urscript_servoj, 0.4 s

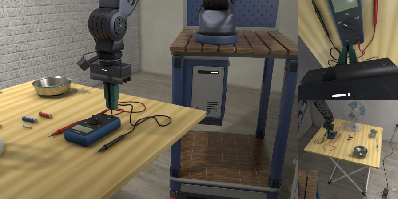R joints 19 51 -4 91 5 39 -3, 874 -369 72, 0 0 -100, -37 -93 0, 7. Camera 1673 -101 387, -92 -18 -34, -19 98 -1
servoj([0.3291, 0.8828, -0.0670, 1.5926, 0.0831, 0.6733, -0.0597])
rq_move(238)

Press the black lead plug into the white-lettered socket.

servoj([0.3300, 0.9105, -0.0649, 1.5882, 0.0848, 0.6496, -0.0604])
rq_move(255)
